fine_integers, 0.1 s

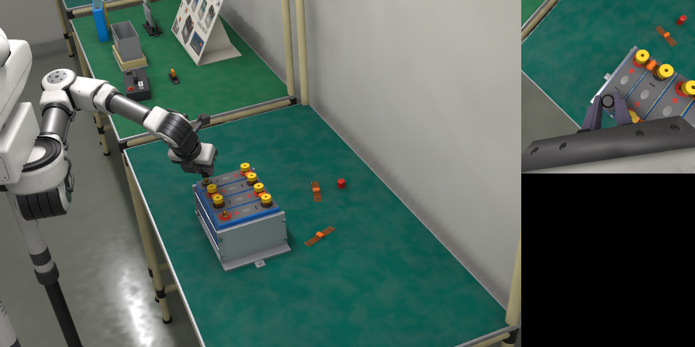R 568 258 175, 19 49 -85, 93 -37 0, 21. Base. Camera 740 -1215 1160, -2 82 -57, 100 -4 -8
56775,25803,17464,-22817,-15526,-6388,2100,0,0,0

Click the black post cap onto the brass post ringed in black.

56652,26134,17263,-22676,-15658,-6363,0,26,-2,1
